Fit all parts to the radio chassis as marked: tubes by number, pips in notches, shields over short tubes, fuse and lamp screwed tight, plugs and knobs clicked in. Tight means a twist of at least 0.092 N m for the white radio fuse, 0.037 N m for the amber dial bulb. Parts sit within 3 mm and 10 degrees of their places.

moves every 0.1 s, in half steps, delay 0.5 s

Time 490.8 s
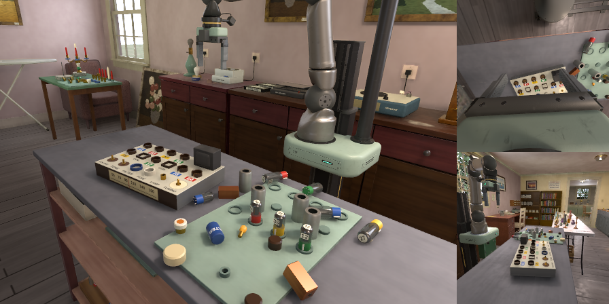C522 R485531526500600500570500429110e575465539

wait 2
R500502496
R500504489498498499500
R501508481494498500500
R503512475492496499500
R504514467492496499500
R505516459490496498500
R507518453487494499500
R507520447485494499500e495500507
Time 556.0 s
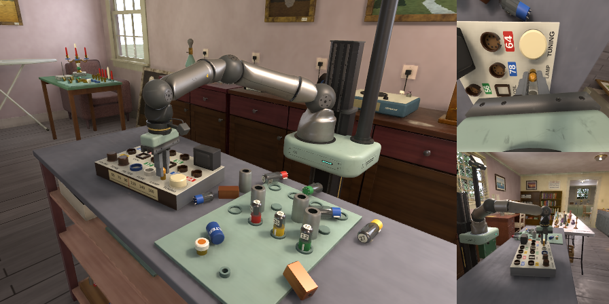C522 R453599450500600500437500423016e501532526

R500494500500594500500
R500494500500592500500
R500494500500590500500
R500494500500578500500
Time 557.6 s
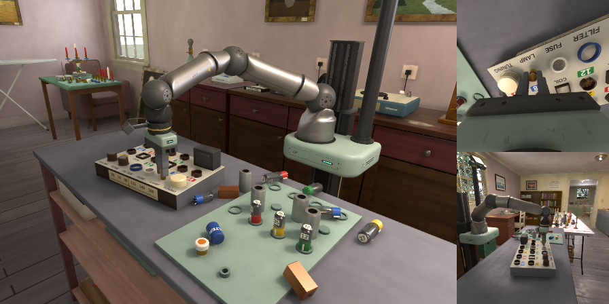C522 R453599450501600500447501585016e504524523

R501498498500594500500
R500498500500594500500
R500500500500594500500
R501500498500594500500
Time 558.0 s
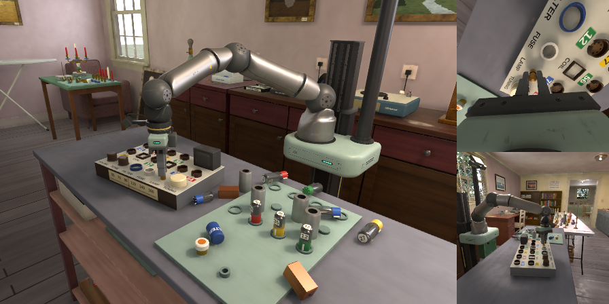C522 R453599450500600500522500598016e506521520

R500500500500594500500
R500500500500592500500
R500500500500590500500
R500500500500578500500
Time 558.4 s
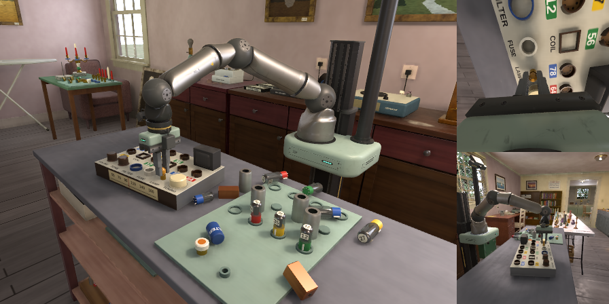C522 R453599450500600499575500566016e508517518

R500500500501560498500
R499502502501534498500
R500502500500512500500
hold
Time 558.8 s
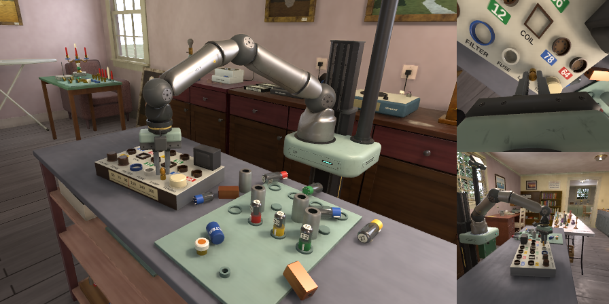C522 R453599449500600499600500502016e511514515

hold
R500502500500500500509
hold
hold
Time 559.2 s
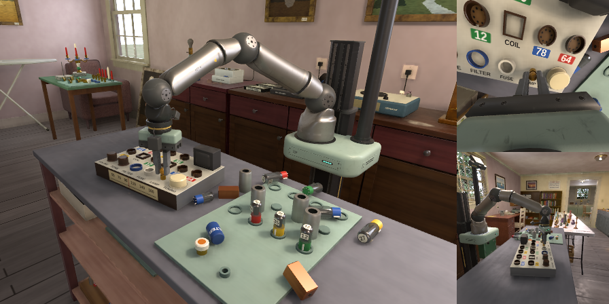C522 R453598449500600499596500473016e512514513

hold
hold
hold
R501468498500496500500
R505442491500490500521
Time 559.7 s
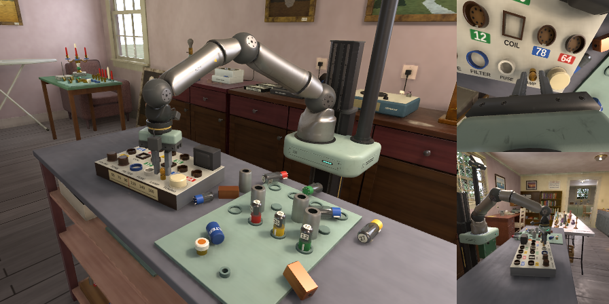C522 R453599449500600500596500473025e512514513

R515452472499466502500
R524478449499444504500
R527494440499434504500
R530498439498432506500
R530504439498432506500
R529504441498432506500
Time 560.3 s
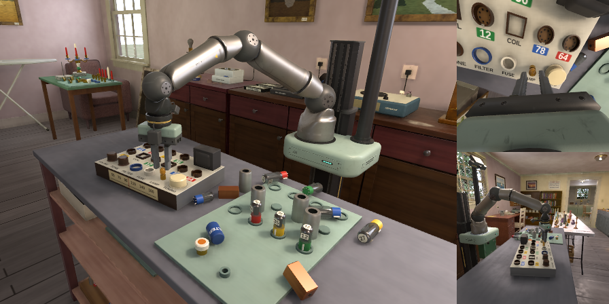C522 R454591448500600499598500480044e514511513

R529504441500430506500
R529504441500430506500
R530510439500432506500
R527514440500432506500
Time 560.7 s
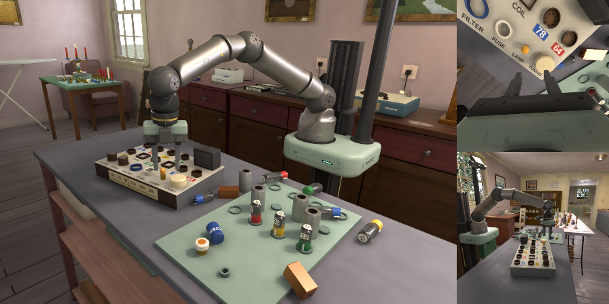C522 R460589435497600497595504531046e514513507

R528512438502432507500
R530514439501432509500
R530516439501432509500
R527514442503432510500
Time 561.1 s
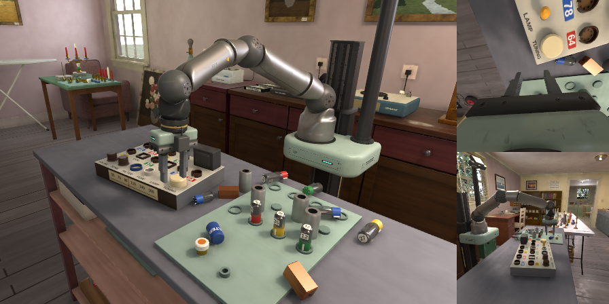C522 R468591420495600494561508579046e515518500

R530514439503432510500
R530514439503432510500
R529514441503432510500
R529516441503434510500
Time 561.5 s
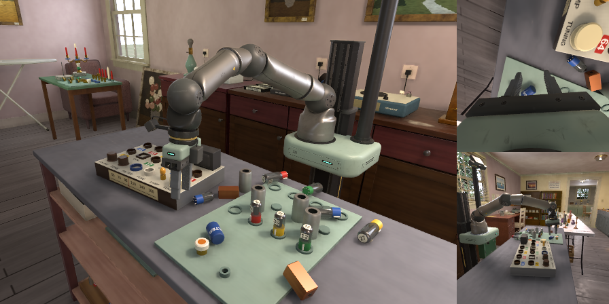C522 R473594408492599492518509598046e517524492

R524520447503440510500
R522524455503450510500
R512516475502472507500
hold
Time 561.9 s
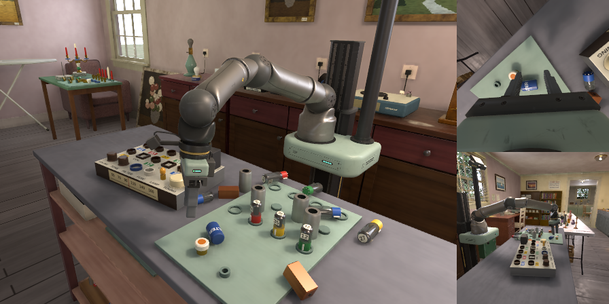C522 R480597394490599490466506594046e522532482

R497498501500498500500
hold
hold
R501516498
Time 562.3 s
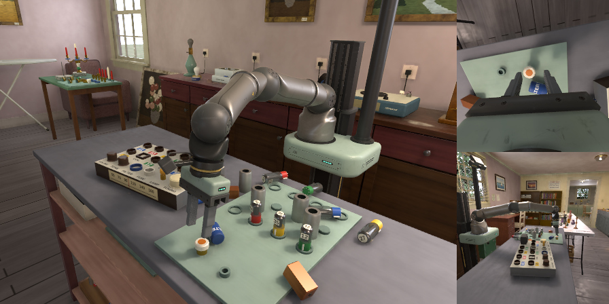C522 R485602383488599488430500571046e526538474

R501528498
R501526498
R500518500
R500518500
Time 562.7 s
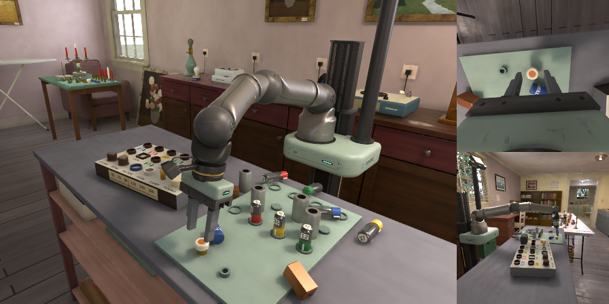C522 R485601383488599488429500571046e527538474

R500518500
R500510500
hold
hold
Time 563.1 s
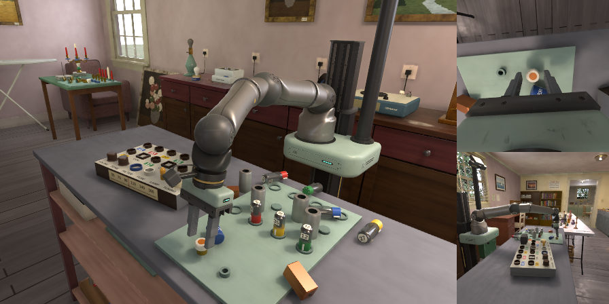C522 R485606383488599488429500571046e526541473

R500500500500502500497
hold
R500500500500500500497
hold
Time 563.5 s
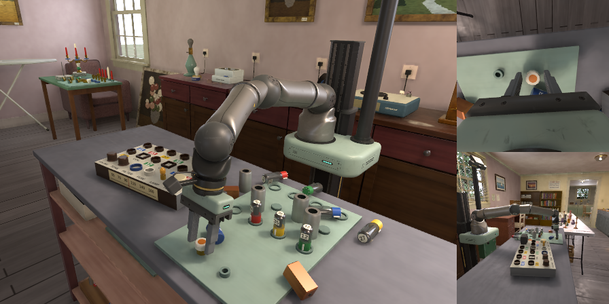C522 R485609383488599488429500571046e526542473

R500500500500500500497
hold
R500500500500500500497
hold
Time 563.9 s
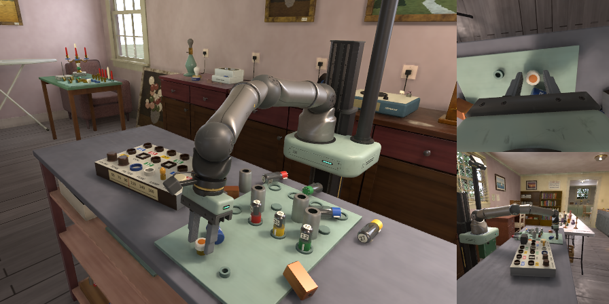C522 R485609383488599488430500571041e526542473

R500500500500500500497
hold
R500498500500500500497
hold
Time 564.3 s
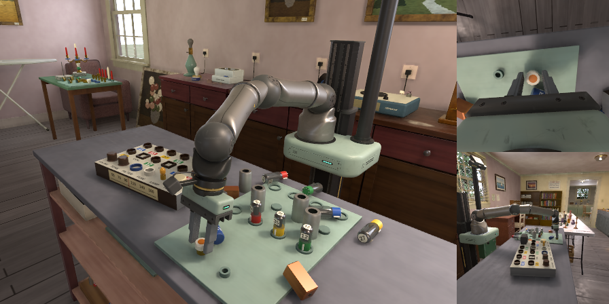C522 R485609383488599488430500571035e526542473

R500500500
hold
hold
hold
R499470504500498500500
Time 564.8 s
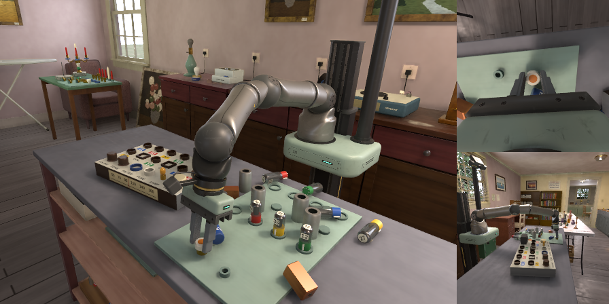C522 R485609383488599488430500571031e526542473

R493440512500494500500
R475438542503474499500
R456456575505454498500
R442466596505444498500
R442470602503440497500
R442476602503440497500
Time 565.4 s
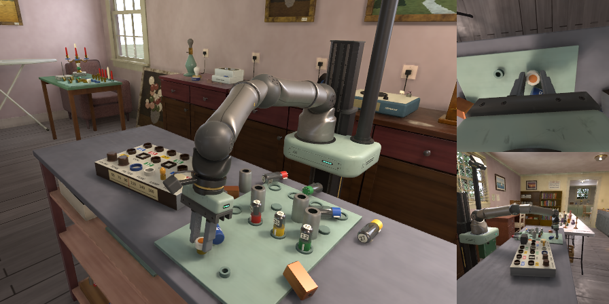C522 R485604383488599488429500570031e525538475

R439476603503438497500
R442476602501438498500
R442478602501438498500
R439482603499438497500
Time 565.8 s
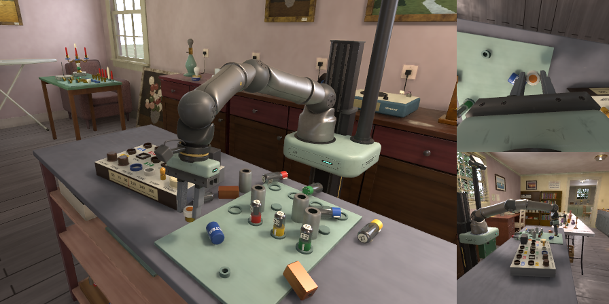C522 R475595400493599488409499542031e514530493

R440488601499438497500
R438494605496438499500
R442502600496438499500
R451520582496450499500
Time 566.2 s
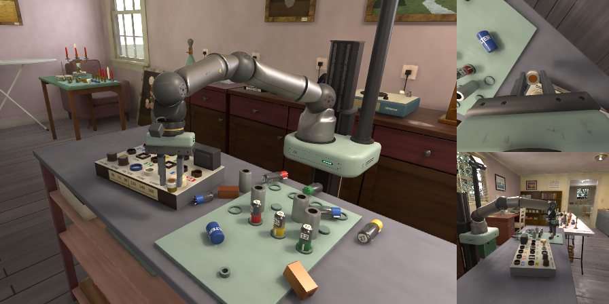C522 R462589423500599487400500496031e506528511

R467530558498464499500
R482522531498480499500
R495506509
hold
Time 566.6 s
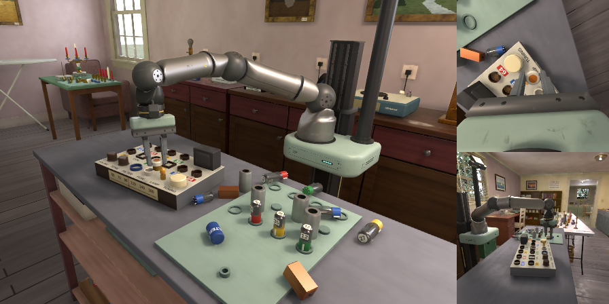C522 R448587446508599487413501450031e501531524

R501500498502500501500
hold
hold
R500508500
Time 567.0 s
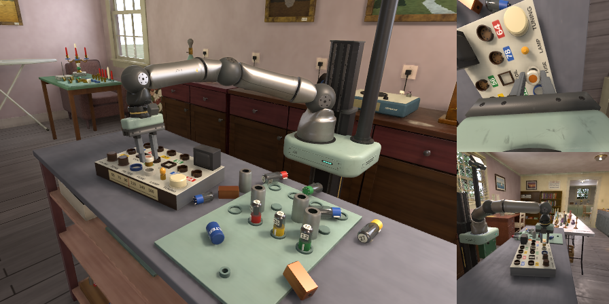C522 R442592457512598487427500432031e499535528

R501516498
R501518498
R500516500
R500516500
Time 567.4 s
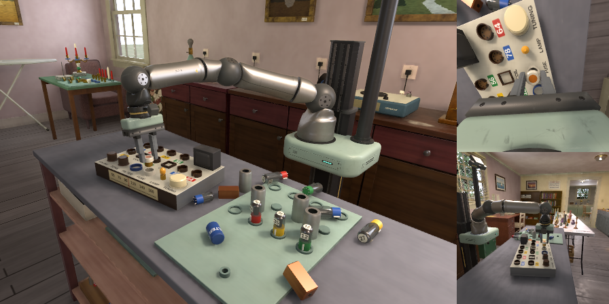C522 R442592457511599488427500431031e500535527

R500516500
R500510500
hold
hold
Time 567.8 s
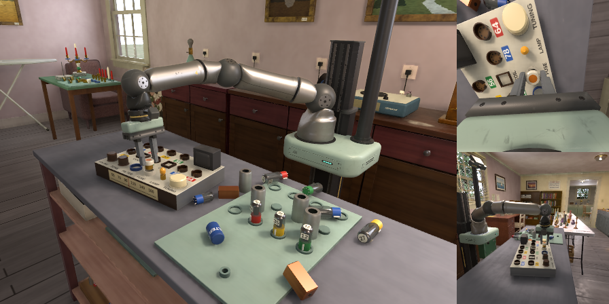C522 R442595457511599488427500431031e499536528

R498506499500522500500
R499506497500546500500
R499504497500564500500
R498504499500576500500
R498504499498582499500
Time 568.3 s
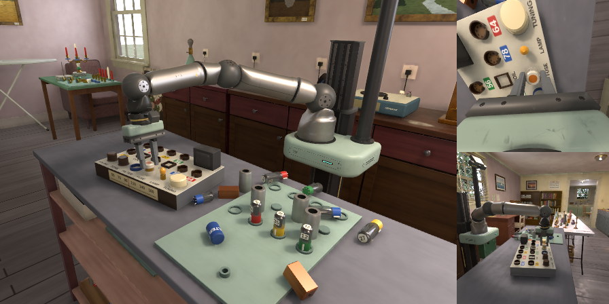C522 R442596457511599488427500432031e499537528

R498504499500584500500
R498504499501584498500
R498504499501584498500
R497504501500584500500
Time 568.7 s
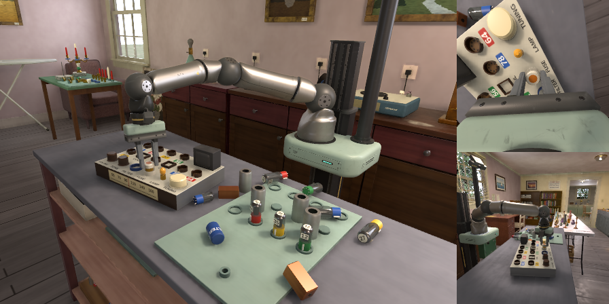C522 R442596457506599485407500463031e499533533

R497504501500584500500
R499504502501584498500
R499504502501582498500
R499504502500582500500
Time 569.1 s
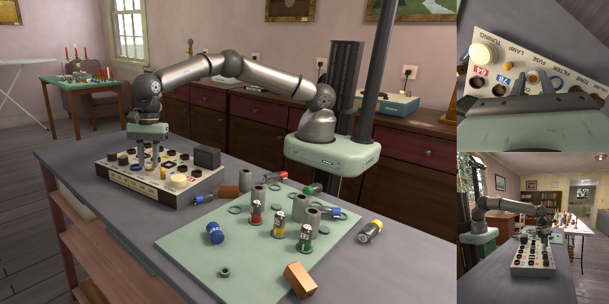C522 R441597457496599484403500526031e502526534

R501504503500584500500
R501504503501584498500
R501504503501584498500
R502504501500582500500
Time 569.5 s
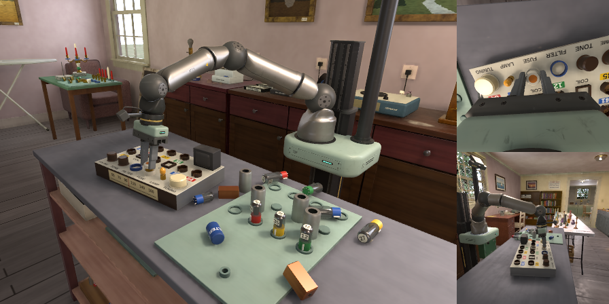C522 R440597457487599490438500579031e505519531

R502504501500582500500e503508469
R502504501500584500500
R504504501498584499500
R504504501498584499500
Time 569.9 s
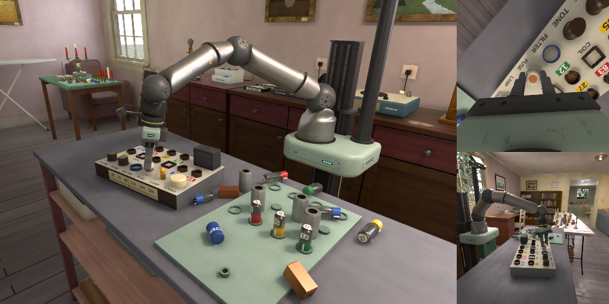C522 R440597458483599500497500600031e508516523

R504504500500584500500
R504504500500584500500
R504504500500582500500
R503504499501582498500
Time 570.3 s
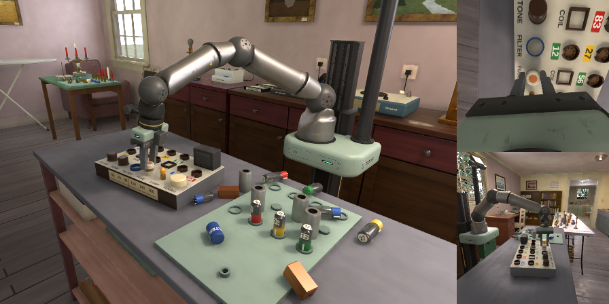C522 R440597458486598510557500582031e509518516

R503504497498582499500
R503504497498570499500
R503504497500552500500
R501504496500530500500
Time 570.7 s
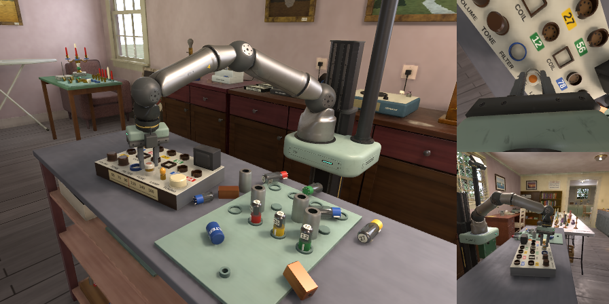C522 R441597459495599517597501524031e509522509

R501504498
hold
hold
R501504498500498500510
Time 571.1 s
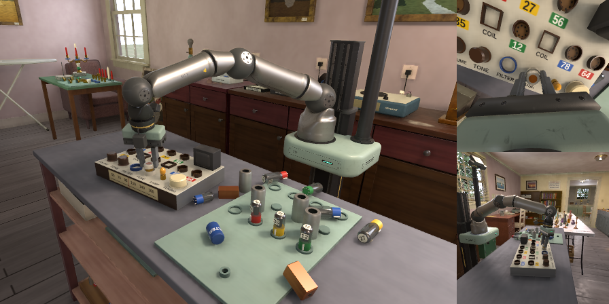C522 R441597459504599516597500476031e508527506

hold
hold
hold
R498498499498486499500
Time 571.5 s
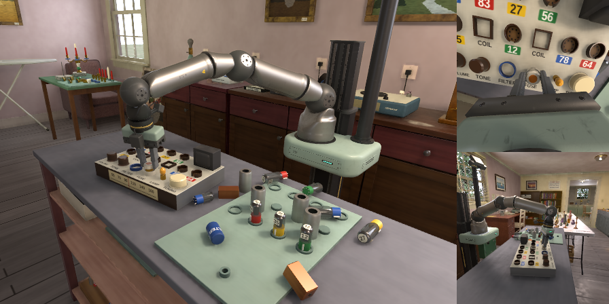C522 R442597459505599516595500467031e508527506

R498498499498458499500
R497498501497430501500
R498498499496406500500
R498498499496394499500
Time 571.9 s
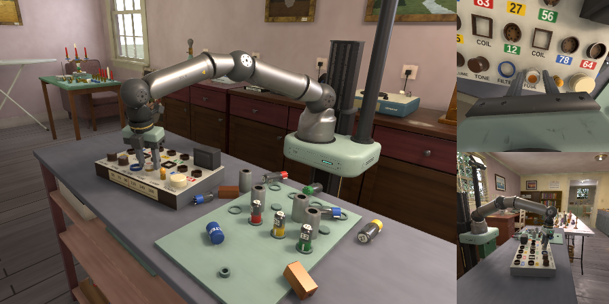C522 R442598459505599516595500468041e508527505

R496500499496392499500
R496500499496390499500
R497500497496390499500
R499500497499392497500
